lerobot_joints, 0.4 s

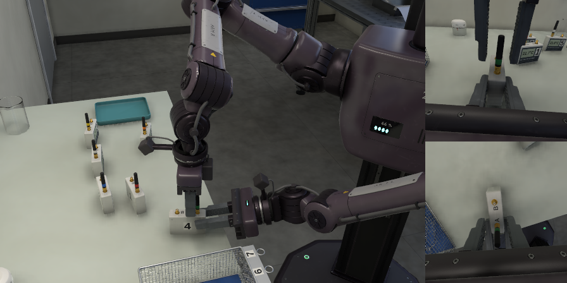R joints -30 126 27 110 -71 25 13, 442 -353 81, 1 0 -100, -87 -49 0, 34. L joints 94 -15 -130 88 21 -41 -72, 431 -335 38, 49 -85 -20, -87 -50 0, 24. Torso joints 565. Camera 1002 8 692, -73 -40 -56, -49 87 1
{"right_j1.pos": -29.8, "right_j2.pos": 125.8, "right_j3.pos": 26.9, "right_j4.pos": 110.4, "right_j5.pos": -70.8, "right_j6.pos": 24.9, "right_j7.pos": 13.1, "right_grip.pos": 31, "left_j1.pos": 94.0, "left_j2.pos": -15.3, "left_j3.pos": -130.1, "left_j4.pos": 87.8, "left_j5.pos": 20.8, "left_j6.pos": -40.8, "left_j7.pos": -72.3, "left_grip.pos": 22, "t1.pos": 565.1}

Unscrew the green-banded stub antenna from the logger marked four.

{"right_j1.pos": -26.6, "right_j2.pos": 127.8, "right_j3.pos": 25.9, "right_j4.pos": 112.5, "right_j5.pos": -70.4, "right_j6.pos": 27.7, "right_j7.pos": 50.0, "right_grip.pos": 27, "left_j1.pos": 94.0, "left_j2.pos": -15.3, "left_j3.pos": -130.0, "left_j4.pos": 87.7, "left_j5.pos": 20.6, "left_j6.pos": -40.7, "left_j7.pos": -72.2, "left_grip.pos": 0, "t1.pos": 565.5}
